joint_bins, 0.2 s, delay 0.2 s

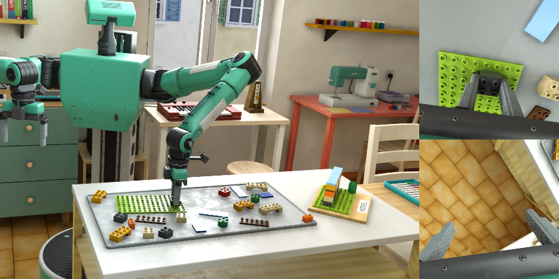R joints 102 25 -90 86 -80 95 -119, 633 -87 1000, 0 1 -100, 0 100 1, 110. L joints -52 128 26 109 104 -54 -32, 529 383 815, 0 -1 -100, 95 31 0, 31. Torso joints 540. Base. Camera 2073 569 1514, -95 -6 -29, -9 99 9

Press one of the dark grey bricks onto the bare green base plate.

128 128 128 127 128 128 128 255 125 129 128 127 127 130 128 0 128 128 128 128
